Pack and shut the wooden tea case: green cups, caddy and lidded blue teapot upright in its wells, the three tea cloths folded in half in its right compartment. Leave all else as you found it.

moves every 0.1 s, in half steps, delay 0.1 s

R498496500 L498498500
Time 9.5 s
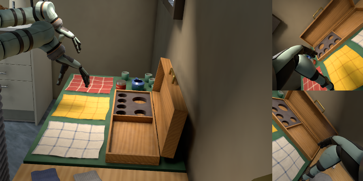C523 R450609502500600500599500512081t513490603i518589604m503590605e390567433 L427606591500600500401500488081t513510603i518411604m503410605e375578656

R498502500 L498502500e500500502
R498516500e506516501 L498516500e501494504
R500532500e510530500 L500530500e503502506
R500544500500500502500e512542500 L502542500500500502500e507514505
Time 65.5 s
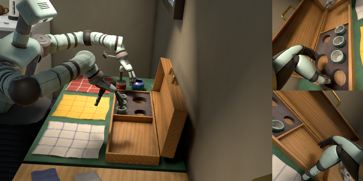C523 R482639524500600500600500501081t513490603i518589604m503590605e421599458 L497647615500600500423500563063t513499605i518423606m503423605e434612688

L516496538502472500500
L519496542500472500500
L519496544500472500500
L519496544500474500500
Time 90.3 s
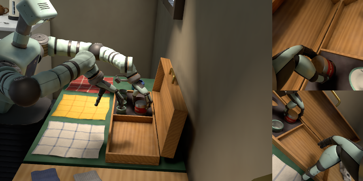C523 R482639524500600500600500501081t513490603i518589604m503590605e421599458 L516660570500600500411500546051t513492605i517430606m503428605e454619643

L498506502
L496504503
L496502503
L498496502
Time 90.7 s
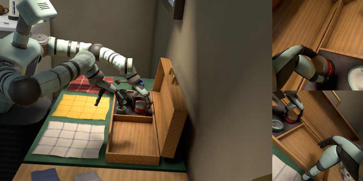C523 R482639524500600500600500501081t513490603i518589604m503590605e421599458 L516661570500600500411500546051t513492605i517430606m503428605e454620643

hold
hold
hold
hold
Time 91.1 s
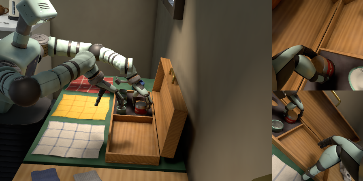C523 R482639524500600500600500501081t513490603i518589604m503590605e421599458 L516661570500600500411500546051t513492605i517430606m503428605e454620643

hold
Lt500493500i500505500m500503500
Lt501500500i500500501m500501500
Lt500501500i500499500m500499500
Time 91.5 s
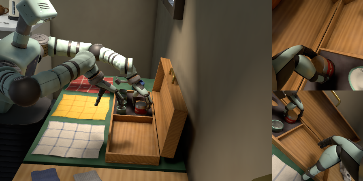C523 R482639524500600500600500501081t513490603i518589604m503590605e421599458 L516661570500600500411500546052t513493605i517429606m503428605e454620643

Lt500501500i500498500m500498500
Lt500502500i500498500m500497500
Lt500503500i500497500m500497500
Lt500503500i500497500m500497500
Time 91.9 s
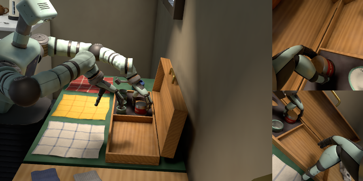C523 R482639524500600500600500501081t513490603i518589604m503590605e421599458 L516661570500600501411500546057t513495605i518427606m503425605e454620643

Lt500503500
Li500498500
hold
hold
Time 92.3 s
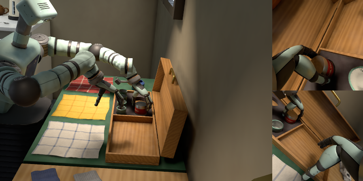C523 R482639524500600500600500501081t513490603i518589604m503590605e421599458 L516661570500600501411500546061t513498605i518424606m503424605e454620643

Li500499499
L496492501
L496486501
L496478503
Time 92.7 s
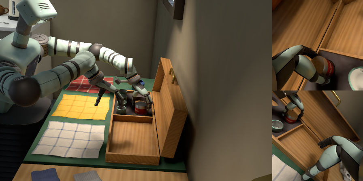C523 R482639524500600500600500501081t513490603i518589604m503590605e421599458 L516660570500600501411500546062t513498605i518423605m503424605e454619643

L498470502
L498466502
L496466503
L496470501
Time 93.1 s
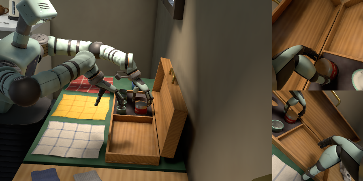C523 R482639524500600500600500501081t513490603i518589604m503590605e421599458 L516654570500600501411500546062t513498605i518423605m503424605e454616643

L498474500
L498484502
L496492503
hold
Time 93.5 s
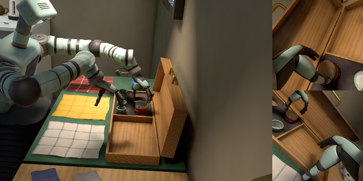C523 R482639524500600500600500501081t513490603i518589604m503590605e421599458 L516651570500600500411500546062t513498605i518423605m503424605e454614642

hold
L495496509t500503500i500497500m500497500
L493496519t500509500i500491500m500491500
L489494534500496500500t500512498i500488499m500487500
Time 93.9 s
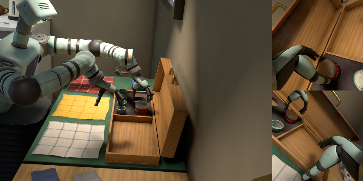C523 R482639524500600500600500501081t513490603i518589604m503590605e421599458 L516650571500600501411500546068t513501605i518420605m503421605e454614644

L484492549500494500500
L482490562500494500500t500505499
L481488568498494500500
L481490570498494502500
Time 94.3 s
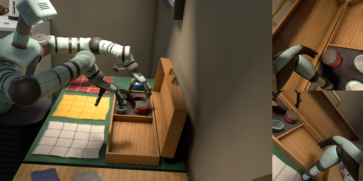C523 R482639524500600500600500501081t513490603i518589604m503590605e421599458 L512649584501600500409501542081t513511603i518411604m503410605e452614657

L483492572500492502500
L487494573500488500500
L491496572500484500500
L493496572502482502500
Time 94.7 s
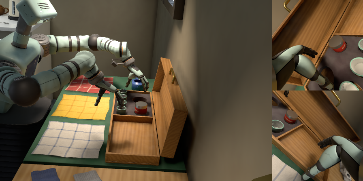C523 R482639524500600500600500501081t513490603i518589604m503590605e421599458 L510648600501600499406501534081t513510603i518411604m503410605e446613670

L493496572500484502500
L493496572500484500500
L493498572500484500500
L495498572500484500500
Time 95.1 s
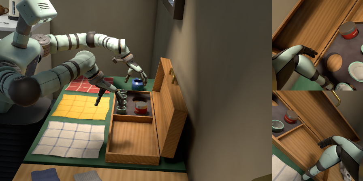C523 R482639524500600500600500501081t513490603i518589604m503590605e421599458 L508648616500600499402500521081t513510603i518411604m503410605e440612681

L497496571500484500500
L499498571502484502500
L501500571502486502500
L505502572500488500500
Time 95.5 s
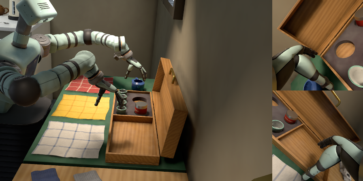C523 R482639524500600500600500501081t513490603i518589604m503590605e421599458 L508649632500600500400500510081t513510603i518411604m503410605e434611689

L509502571500488500500e476494524
L511502569500488500500
L515502568500488500500
L517508566502488500500
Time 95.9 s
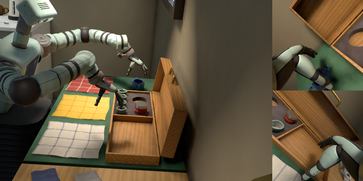C523 R482639524500600500600500501081t513490603i518589604m503590605e421599458 L511650648500600499400500500081t513510603i518411604m503410605e428610694

L516516562502490500500
L509528543500494500500
L503538522
L499532508
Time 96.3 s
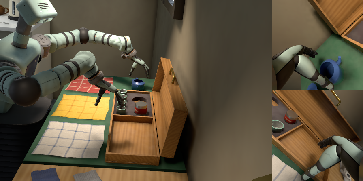C523 R482639524500600500600500501081t513490603i518589604m503590605e421599458 L514656658499600500400499496081t513510603i518411604m503410605e426613695

L498518500
L498508498
hold
hold
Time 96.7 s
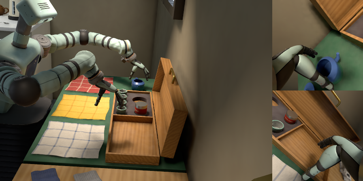C523 R482639524500600500600500501081t513490603i518589604m503590605e421599458 L514660658499600500400499496081t513510603i518411604m503410605e426614695

hold
hold
hold
L498496498
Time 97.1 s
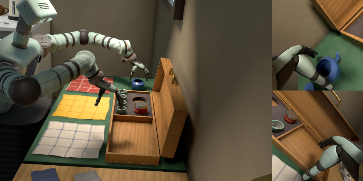C523 R482639524500600500600500501081t513490603i518589604m503590605e421599458 L514660658499600500400499496081t513510603i518411604m503410605e426614695

hold
L498496498
hold
hold
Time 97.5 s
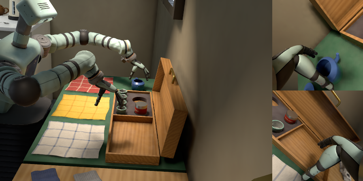C523 R482639524500600500600500501081t513490603i518589604m503590605e421599458 L514659657499600500400499496081t513510603i518411604m503410605e426614695

L498504498
L498514498500498498500
L498522500
L496528501
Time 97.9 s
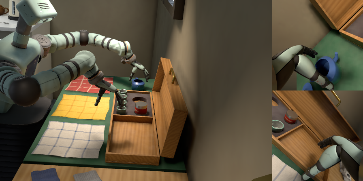C523 R482639524500600500600500501081t513490603i518589604m503590605e421599458 L514663657500600500400500495081t513510603i518411604m503410605e426616695

L496524499
L498516498
L498506500
hold
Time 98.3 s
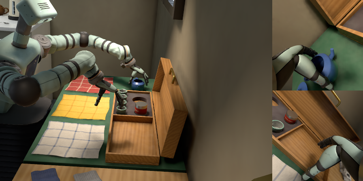C523 R482639524500600500600500501081t513490603i518589604m503590605e421599458 L514667657500600500400500495081t513510603i518411604m503410605e426618695

hold
Lt500498501i500507501m500503500
Lt500496501i500509501m500505500
Lt500495501i500508501
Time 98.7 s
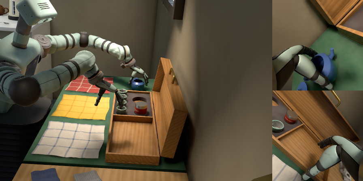C523 R482639524500600500600500501081t513490603i518589604m503590605e421599458 L514667657500600500400500495081t513509604i518417605m503413605e426618695

Lt500495501i500506500m500505500
Li500501500m500505500
Lt500502500m500505500
Lm500505500
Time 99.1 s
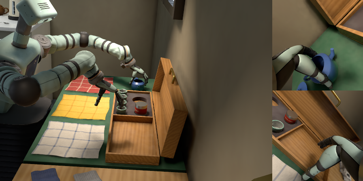C523 R482639524500600500600500501081t513490603i518589604m503590605e421599458 L514667657500600500400500495075t513506604i518419605m503418605e426618695

Lt500502500i500502501m501500500
Lt500493502i500507501m500502500
Lt500485503i500511501m500504500
Lt500479503i500514500m500506500
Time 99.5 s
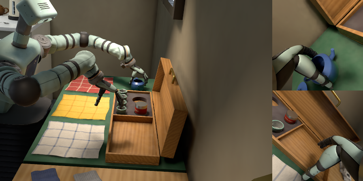C523 R482639524500600500600500501081t513490603i518589604m503590605e421599458 L514667657500600500400500495072t512506605i518421606m503420605e426618695

hold
Lt501481502i499515500m500507500
hold
hold
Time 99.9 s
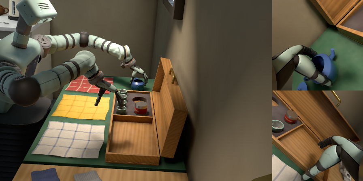C523 R482639524500600500600500501081t513490603i518589604m503590605e421599458 L514667657500600500400500495070t512504605i518422605m503421605e426618695

hold
hold
hold
L498492500
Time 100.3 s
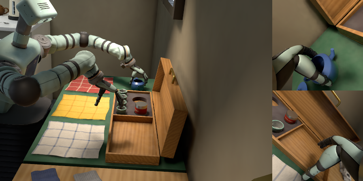C523 R482639524500600500600500501081t513490603i518589604m503590605e421599458 L514667657500600500400500495070t513504605i517422605m503421605e426618695

L496482499
L496468499
L496456499
L494446499
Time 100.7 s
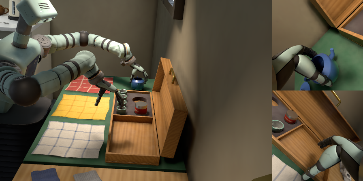C523 R482639524500600500600500501081t513490603i518589604m503590605e421599458 L514662657500600500400500495070t513504605i517422605m503421605e426615696

L493440497
L494442489
L494448477
L494460461502502500500
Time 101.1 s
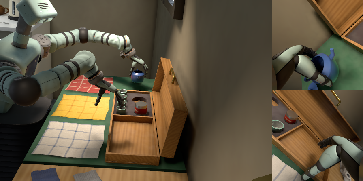C523 R482639524500600500600500501081t513490603i518589604m503590605e421599458 L513650655500600500400500495070t513504605i517422605m503421605e427610695

L494474448
L495486444500502500500
L495494442t500483502i500515500
L495496442500504500500
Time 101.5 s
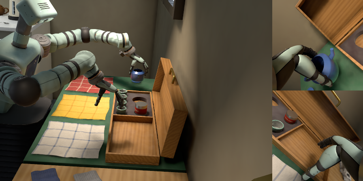C523 R482639524500600500600500501081t513490603i518589604m503590605e422599458 L512647643500600500400500496070t513504605i517422605m503421605e432610691

L495496444
L497496444500502500500
L501496441500502500500e529498465
L503496443
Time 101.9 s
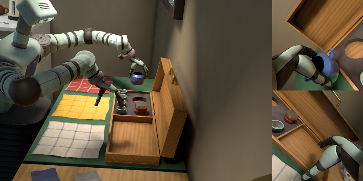C523 R482639524500600500600500501081t513490603i518589604m503590605e421599458 L512647630500600501400500498070t513504605i518422605m503421606e437609684

L503494445
L505496444
L507496444
L507496442
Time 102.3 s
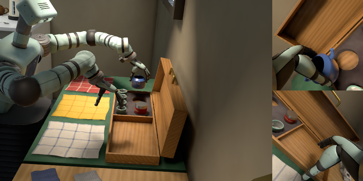C523 R482639524500600500600500501081t513490603i518589604m503590605e421599458 L514647617500600501400500498070t513504605i518422605m503421606e444609675

L507498444
L506508450
L505520457
L502530475
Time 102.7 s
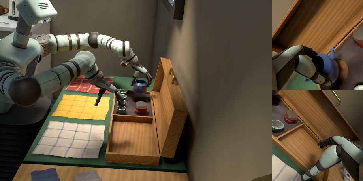C523 R482639524500600500600500501081t513490603i518589604m503590605e421599458 L516650606500600501400500498070t513504605i518422605m503421606e448611666

L499534492
L498526500
L496514503
hold
